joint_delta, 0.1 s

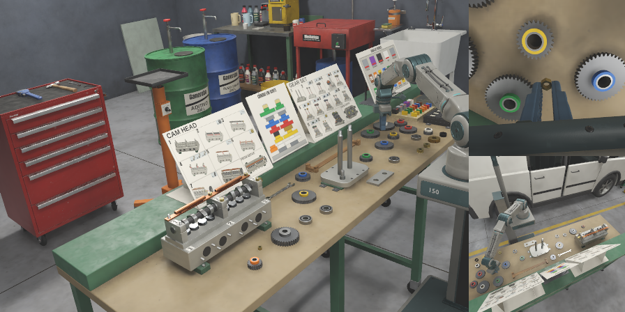R joints 125 66 -7 53 7 62 -84, -365 -540 65, 0 0 -100, 74 67 0, 12. Torso joints 570. Base. Camera 1630 490 906, -64 -66 -40, -69 72 -9

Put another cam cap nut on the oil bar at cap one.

R466422512601484479463488 B500500500
